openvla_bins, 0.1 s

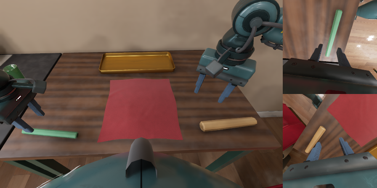R 200 -2 397, 0 67 74, -84 -40 36, 59. L -325 80 408, -1 68 74, -8 73 -68, 46. Base. Head 0 48. Camera 435, 0 -67 -74

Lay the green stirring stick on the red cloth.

135 132 130 129 137 139 136 128 129 129 128 128 128 107 128 128 128 128 128
